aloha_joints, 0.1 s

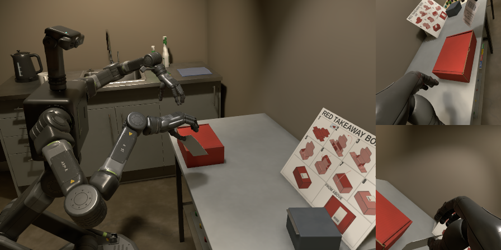R joints 50 58 -35 135 29 -59 49, 504 -174 1046, 61 21 -77, 73 25 64, 36, tips 15 20 125, 21 71 125, 4 72 125, -13 72 121, -28 74 109. L joints 97 67 -73 110 96 -71 3, 469 251 1030, 0 0 -100, -75 66 0, 96, tips 15 12 123, 20 -102 125, 4 -106 125, -13 -106 121, -28 -104 102. Torso joints 242. Base. Camera 382 -1201 1530, 11 91 -40, 99 -13 -3
[1.698, 1.168, -1.269, 1.915, 1.676, -1.239, 0.053, 1.00, 0.015, 0.012, 0.123, 0.020, -0.102, 0.125, 0.004, -0.106, 0.125, -0.013, -0.106, 0.121, -0.028, -0.104, 0.102, 0.877, 1.006, -0.614, 2.349, 0.511, -1.027, 0.849, 0.38, 0.015, 0.020, 0.125, 0.021, 0.071, 0.125, 0.004, 0.072, 0.125, -0.013, 0.072, 0.121, -0.028, 0.074, 0.109, 0.242, 0.000, 0.000, 0.000]

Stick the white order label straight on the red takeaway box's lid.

[1.698, 1.164, -1.270, 1.914, 1.674, -1.239, 0.055, 1.00, 0.015, 0.013, 0.123, 0.021, -0.107, 0.123, 0.004, -0.106, 0.125, -0.013, -0.106, 0.122, -0.029, -0.105, 0.102, 0.877, 1.005, -0.615, 2.350, 0.510, -1.028, 0.849, 0.38, 0.015, 0.020, 0.125, 0.021, 0.072, 0.125, 0.004, 0.072, 0.125, -0.013, 0.071, 0.121, -0.028, 0.074, 0.109, 0.242, 0.000, 0.000, 0.000]
